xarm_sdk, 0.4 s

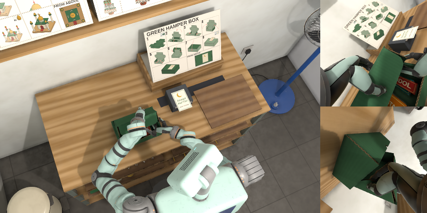R 499 -16 102, 99 3 -12, -3 100 0, 0, tips 13 31 103, 18 40 104, 4 41 103. L 496 64 165, 10 -4 -99, -91 40 -11, 51, tips 13 -7 104, 18 -71 105, 4 -70 105. Base. Camera -12 260 1604, 34 -20 -92, -37 -93 6
right.set_servo_cartesian([499.4, -15.7, 102.2, -179.4, 83.3, -177.6])
right.set_gripper_position(0)
right.move_thumb(13.2, 31.3, 102.8)
right.move_index(17.7, 40.1, 104.2)
right.move_middle(4.1, 41.2, 102.6)
left.set_servo_cartesian([495.7, 64.1, 165.5, -173.9, -0.1, -113.7])
left.set_gripper_position(539)
left.move_thumb(13.5, -6.7, 104.5)
left.move_index(18.2, -70.5, 105.2)
left.move_middle(3.8, -70.4, 105.0)
base.move(0.0, 0.0, 0.0)

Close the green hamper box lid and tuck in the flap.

right.set_servo_cartesian([500.5, -16.6, 99.3, -176.9, 82.8, -175.2])
right.move_thumb(18.8, 61.4, 86.0)
right.move_index(14.7, 15.6, 86.9)
right.move_middle(4.3, 31.8, 97.1)
left.set_servo_cartesian([500.7, 63.6, 160.2, -176.1, -0.2, -113.7])
left.set_gripper_position(515)
left.move_thumb(11.8, -9.0, 104.5)
left.move_index(18.6, -70.6, 105.8)
left.move_middle(3.8, -70.3, 104.9)
